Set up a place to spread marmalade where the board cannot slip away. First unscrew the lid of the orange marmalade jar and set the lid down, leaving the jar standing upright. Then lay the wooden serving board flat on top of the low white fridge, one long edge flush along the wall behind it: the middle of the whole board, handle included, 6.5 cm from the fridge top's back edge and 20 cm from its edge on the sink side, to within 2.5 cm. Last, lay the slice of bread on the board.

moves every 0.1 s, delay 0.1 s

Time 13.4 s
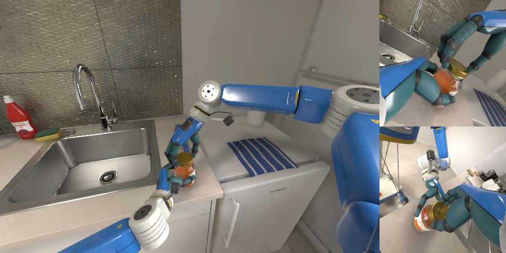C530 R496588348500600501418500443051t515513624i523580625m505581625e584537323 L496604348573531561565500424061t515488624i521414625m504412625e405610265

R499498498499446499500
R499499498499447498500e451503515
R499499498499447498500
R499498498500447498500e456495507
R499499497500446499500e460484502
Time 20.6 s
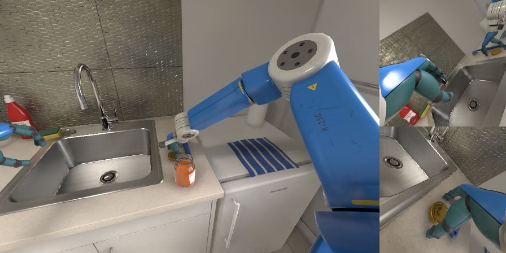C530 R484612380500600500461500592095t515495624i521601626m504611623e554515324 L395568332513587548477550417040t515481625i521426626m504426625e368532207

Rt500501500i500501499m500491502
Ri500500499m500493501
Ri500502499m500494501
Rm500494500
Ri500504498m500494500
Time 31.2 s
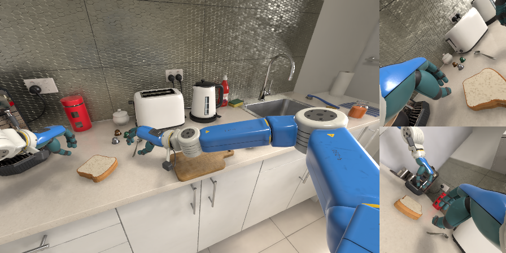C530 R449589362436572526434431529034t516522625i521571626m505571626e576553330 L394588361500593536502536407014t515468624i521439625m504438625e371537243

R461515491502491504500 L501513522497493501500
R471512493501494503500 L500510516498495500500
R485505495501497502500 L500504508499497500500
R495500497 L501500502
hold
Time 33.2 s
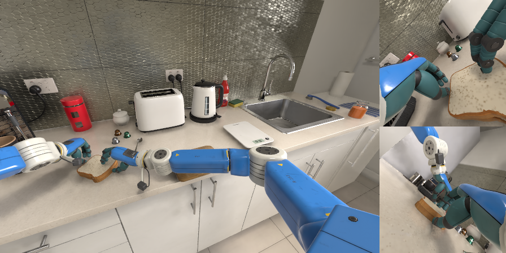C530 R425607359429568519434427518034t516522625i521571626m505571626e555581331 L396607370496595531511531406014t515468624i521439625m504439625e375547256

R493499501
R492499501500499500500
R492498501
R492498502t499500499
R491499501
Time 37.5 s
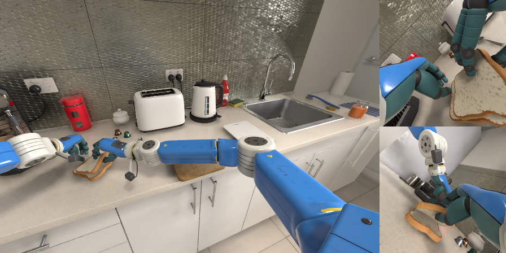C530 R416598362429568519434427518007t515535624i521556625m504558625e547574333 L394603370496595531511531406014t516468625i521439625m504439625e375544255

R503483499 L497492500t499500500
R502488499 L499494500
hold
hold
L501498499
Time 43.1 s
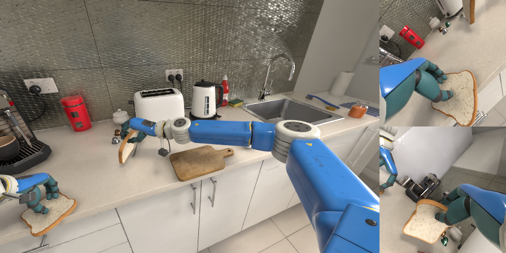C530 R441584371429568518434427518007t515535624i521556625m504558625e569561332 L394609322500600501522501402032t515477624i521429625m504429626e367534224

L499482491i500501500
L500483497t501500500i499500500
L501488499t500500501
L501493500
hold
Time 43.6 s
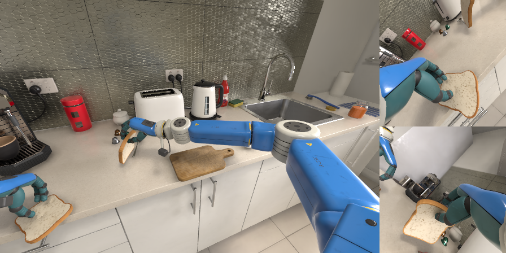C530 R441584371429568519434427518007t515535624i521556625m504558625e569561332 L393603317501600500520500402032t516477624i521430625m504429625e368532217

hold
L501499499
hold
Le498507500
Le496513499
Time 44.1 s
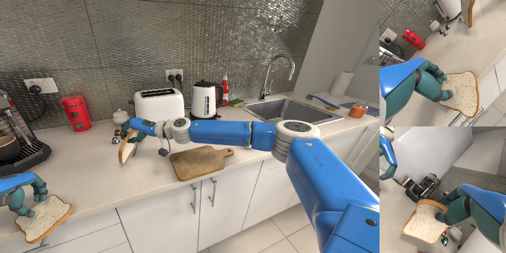C530 R441584371429568519434427518007t515535624i521556625m504558625e569561332 L393602317501600500520500402032t516477625i521430625m504429625e368532217

Le496515500
Le496516500
Le496517500
Le496518499
Le497518501
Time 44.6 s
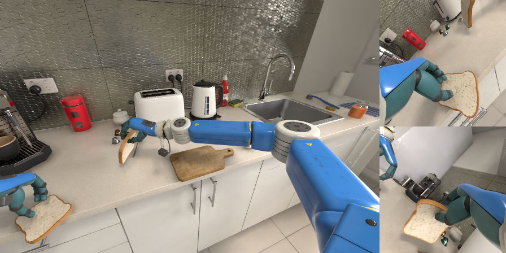C530 R441584371429568519434427518007t515535624i521556625m504558625e569561332 L393602317501600500520500402031t516477625i521430625m504429625e366539216

Le497519501
Le497521501
Le497523501
Le497525500
Le498525502
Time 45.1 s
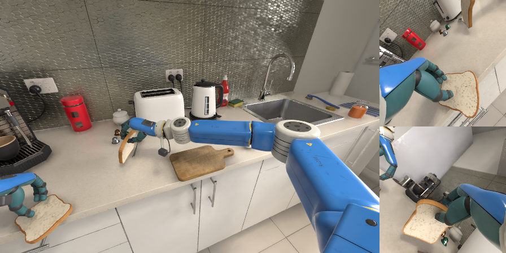C530 R441584371429568519434427518007t515535624i521556625m504558625e569561332 L393602317501600500520500402031t516477625i521430625m504429625e364548216

Le498529502
Re500501500 Le500532504
Le501536505
R500499499 L501498499501500501500t499506499i500494500m500495500e502535504
R494498498 L502498496505500501500t499508499i500491500m500492500e502522494
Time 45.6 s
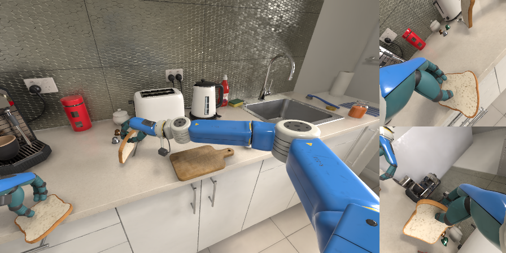C530 R441584371429568518434427518007t515535624i521556625m504558625e569561332 L393602317501600500519500402031t516477625i521430625m504429625e364563216

R487499495 L503498491509501502500
R478498493500500499500 L504496485514502502500t500504500
R472499491 L505495482518503502500
R469498490 L505496480520503502500
R469499490500501499500 L505496481520503503500e509495454
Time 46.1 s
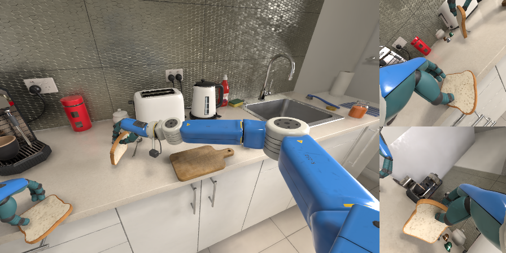C530 R433584370430569518433427518007t515535624i521556625m504558625e561559334 L394601313498598518517518403048t515484624i521421625m504422625e365565204

R469500491 L507497481520504503500e512509456
R469499492500500499500 L507498481520504502500e516528456
R470500492500500499500 L506498481519503502500e521545457
R471500492 L505497481520503502500e528551459
R476507493500501499500 L504498481520503503500
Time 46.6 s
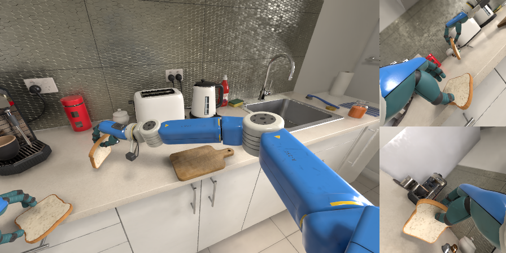C530 R417585366431570518432429518007t515535624i521556625m504558625e546556335 L396599305497586551510551414048t515485624i521421625m504421625e372572181

R484514496 L505498481520503503500
R491517498 L505498482520502503500
R497519500 L506498483519503502500
R502519500 L505501484519503502500
R505518499 L505505485518503502500
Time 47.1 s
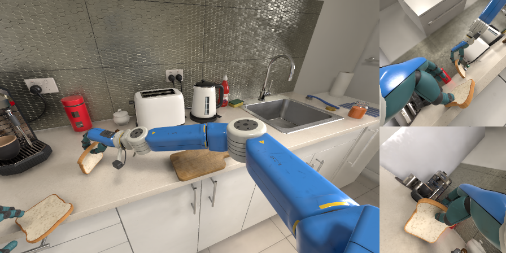C530 R409592364432571519432430519007t515535624i521556625m504558625e538562335 L398598298497564577504577436048t515485624i521421625m504421625e391595163

R507516498 L504514486512502502500
R509514497 L503523487
R510512497 L502529489
R510511497 L501530492
R510510498 L501527498
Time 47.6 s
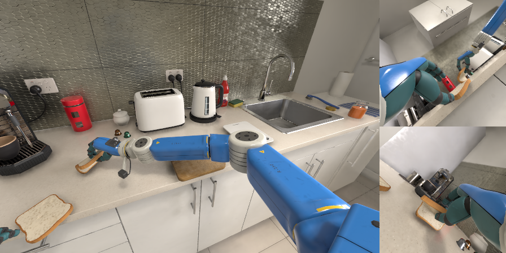C530 R411600364432571519432429519007t515535624i521556625m504558625e541570334 L399606291498549587500587451048t515485624i521421625m504421625e407605156

R510509497 L501522505
R510509497 L500512514
R509509498 L500504521t500496500i500504500m500504500
R508508498 L500499524t500497500i500501500m501500500
R506506498 L500497523t500497500i500504500m500504500
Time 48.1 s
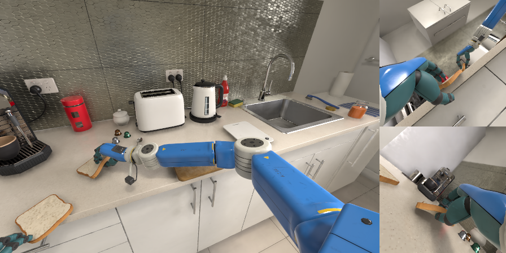C530 R416606363432571519432429519007t515535624i521556625m504558625e545575333 L399616295498550587500587450047t515484624i521422625m504422625e408611160

R506505498 L500497520t500498500i500501500m501500500
R505505498 L501496516t500499500i500502500m500502500
R505505499 L501496513t500498500m500499500
R504503499 L501497509t500501500i501500500
L501498505t500499500i500501500m500501500
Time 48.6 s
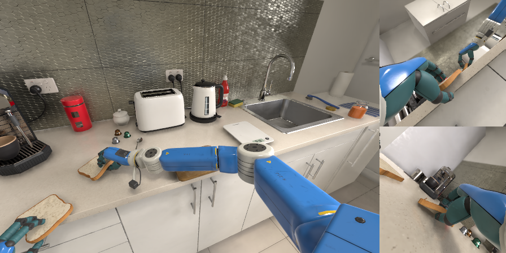C530 R418610362432571519432429519007t515535624i521556625m504558625e547579332 L399615305498550587500587450041t515481624i521425625m504424625e404615170

Lt500501500
hold
hold
Lt500495500i500505500m500505500
Rt500496500i500503500m500503500 Lt500488500i500512500m500511500
Rt500492501i500509501m500508501 Lm500511500
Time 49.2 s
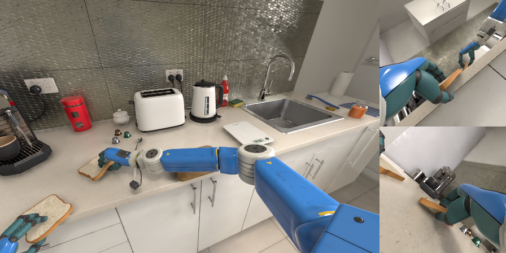C530 R418610362432571519432429519005t515536623i521556625m504558625e548579332 L399615307498550587500587450039t515481624i521427625m504426625e403616171

Rt500488501i500512500m500511501 Lt500489500i500512500m500512500
Rt500488501i500510500 Lt500491500i500506500m500505500
Rt500487502m500505500 Lt500497500i500506500m500506500
Rt500487502 Lt500496500i500505499m500506499
Rt500486502 Lt500499499m500503499
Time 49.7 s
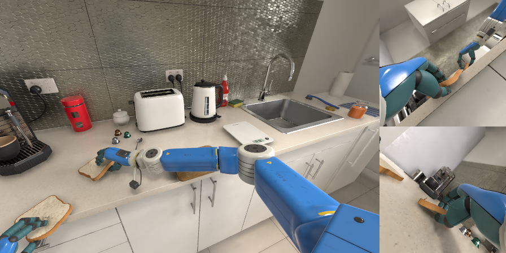C530 R418610362432571519432429519021t515532623i521568625m504569626e547579332 L399615307498550587500587450013t515466625i521439626m504438626e403616171

Rt500485502 Lt500498499i500504499m500502499
Rt500484502 Lt500498499m500502499
Rt500483502
Rt500482502 Li500503499
Rt500482502
Rt500481502
R504504499t500481502 L501498501
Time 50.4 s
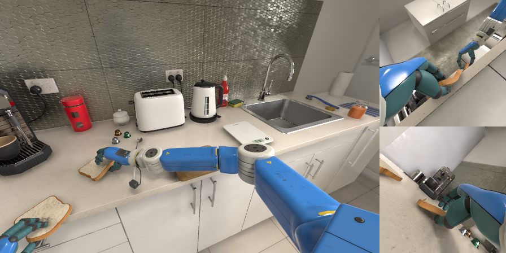C530 R418609362432570519432429519026t515528623i521569625m504570625e547579333 L399615307498550587500587450008t515465624i521442625m504440626e403616171

R508504498t500480502 L501496501
R514505496t500480502 L501493502
R519506495t499479502 L501490502
R523507495t499479502e521500499 L501488503
R524506495t499478502 L501488503
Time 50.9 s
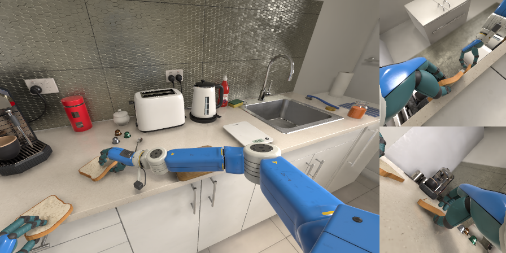C530 R423609361431570519432429519026t516528623i521569625m504570625e552579333 L399612307498550587500587450007t515465624i521443625m504441625e402616172

R526498494t499477502 L501488503
R529486493t499477502 L501489503
R535475494500501499500t499478501 L501489503
R539469495500504499500t499486500 L501488503
R543470497499509498500t500506500 L501487503
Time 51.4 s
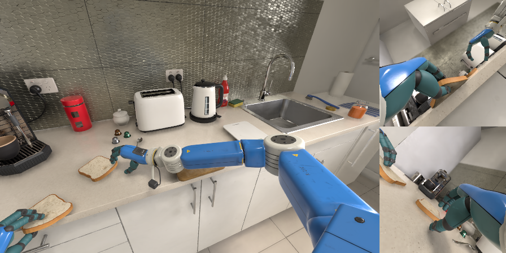C530 R437602357432571520432430520047t515507626i521569625m504570625e565571332 L399607309498550587500587450007t515465624i521444625m504442625e400614173

R548476501497515497500t500516499 L501487503499500500500
R552481504497519496500t500518499e536454487 L501486504498499500500
R554484506497520495500 L501485506497499500500e484491509
R554485506497521495500 L500484508496500499500e482487511
R554484507496521495500 L500483508496500500500e481484512
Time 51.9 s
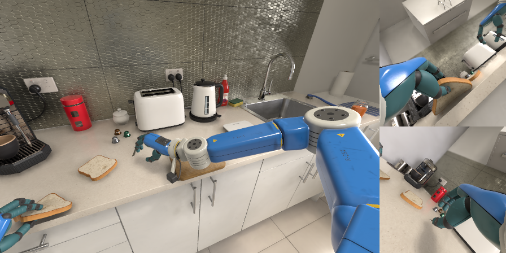C530 R462592359444576534437435541031t515523625i521569625m504570625e583550327 L398601311498553585501585447007t515465624i521444625m504442625e394612176

R554486507496521495500 L500485508496500500500e481487513
R554488509497521494500 L501484509496500500500e480486514
R553491511495519494500t500488500i500512500m500512500 L500484509496500500500e481486515
R554495515490514495500t500485500i500515500m500515500 L500484509496500500500
R553500520486509495500 L500485508496500500500
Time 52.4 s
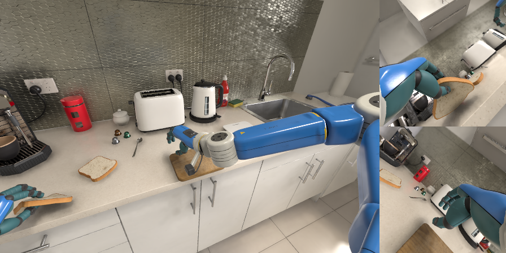C530 R489587364465583544450444566041t515519625i521574626m504575626e597537316 L398594316498559581501581441007t515465624i521444625m504442625e385605183

R553504523484506496500 L501484508496500500500
R552507524484505496500 L501485508496500500500
R551507524484505497500i500501500 L500485509495500500500
R551508525483505497500 L500485509495500500500
R551508525483505497500 L500484509496500500500
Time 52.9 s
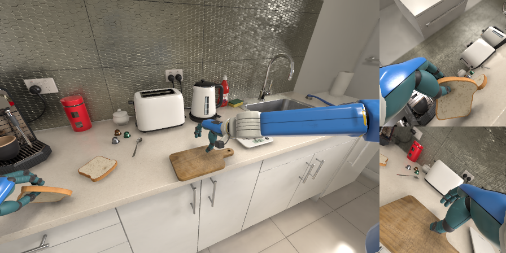C530 R516591375474594523455468583060t515509625i521584625m504584626e608532302 L398587320498565576501576435007t515465624i521444625m504442625e376596190

R551509524483505496500 L500484508496500500500
R550509523483505496500 L500484508496500499500
R545508521485504497500e496498505 L500486507496499499500
R537506517487503498500 L500489506497499500500
R524503511492502498500 L500492504
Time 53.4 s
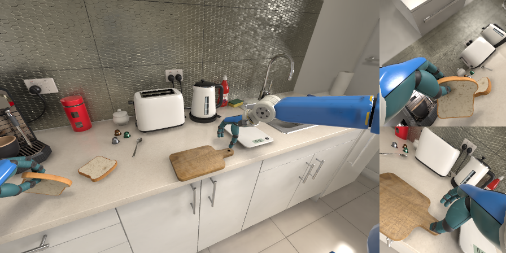C530 R540596386480598497461495592060t515509625i521584625m504585626e609531300 L398581325499570571502571430007t515465624i521444625m504442625e370586197

R512501504496501499500
hold
hold
L500498498
hold
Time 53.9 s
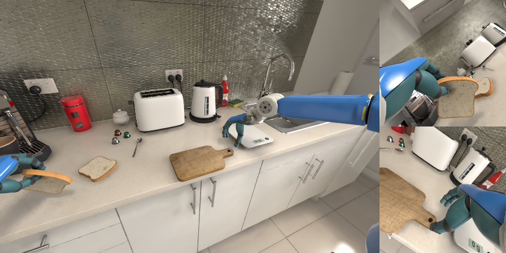C530 R545597388481598492462500593060t515509625i521584625m504585626e608531301 L398580326498571571502571429007t515465624i521444625m504442625e369584199

hold
hold
L500499499
R499499498
hold
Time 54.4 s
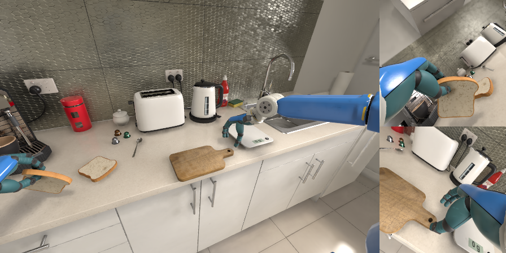C530 R545597387481598492462500593060t515509625i521584625m504585626e608531301 L398580325498571571502571429007t515465624i521444625m504442625e369584199

R500499499
hold
hold
hold
Rt500498500i499503500m500495498
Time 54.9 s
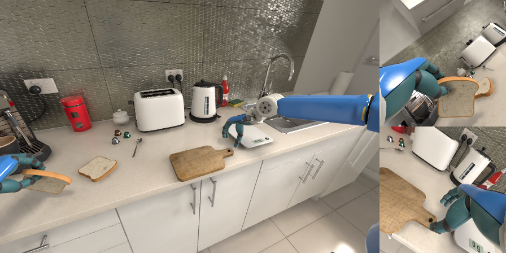C530 R545597387481598492462500593060t515509625i521584625m504585626e608531301 L398580326498571571502571429007t515465624i521444625m504442625e369584199

Rt500492501i497510501m500481489
Rt500484500i495517500m501462468
Rt500482498i495517498m502466460
Ri497511497m502480462
Rt501493498m501494478
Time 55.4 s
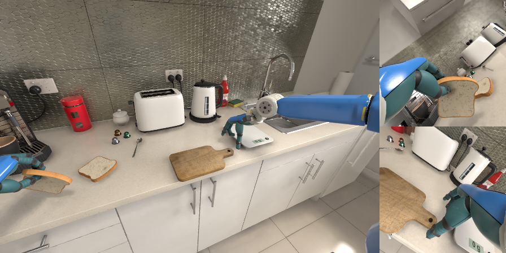C530 R545597387481598492462500593067t515492624i516602625m505546590e608531301 L398580326498571571502571429007t515465624i521444625m504442625e369584199

hold
Rm500500496
hold
Rm500500499
hold
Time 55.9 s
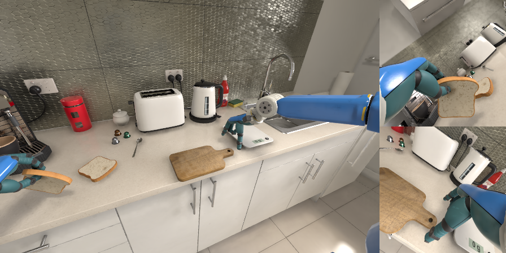C530 R545597387481598492462500593070t516488623i516601625m506544574e608531301 L398580326498571571502571429007t515465624i521444625m504442625e369584199

hold
hold
hold
hold
hold
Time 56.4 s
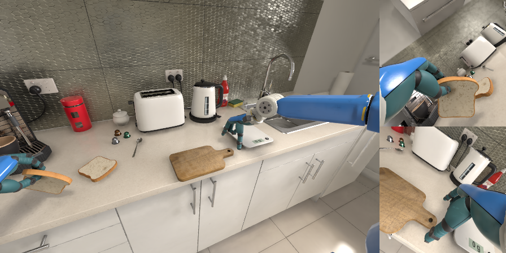C530 R545597387481598492462500593070t516488623i516601625m506544574e608531301 L398580326498571571502571429007t515465624i521444625m504442625e369584199

hold
R498503497t499511501i499495500
R497509494t499517501i499489500
R495515491t500516501i500490500
R494518490t500513500
